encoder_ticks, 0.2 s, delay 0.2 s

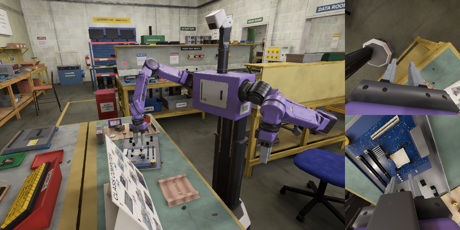R joints 121 31 32 97 -46 -59 22, 521 -221 66, 0 1 -100, 58 -82 0, 32. L joints 144 114 48 132 -44 -142 -2, 329 420 175, 0 0 -100, 99 17 0, 33. Torso joints 807. Base. Camera 1037 676 599, -62 -71 -34, -75 66 -2
3419,2402,2418,3148,1524,1379,2301,32,3685,3350,2598,3545,1553,437,2030,33,807,0,0,2048

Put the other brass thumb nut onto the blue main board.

3467,2661,2380,3171,1434,1279,1887,32,3684,3350,2600,3546,1554,436,2031,33,807,0,0,2048
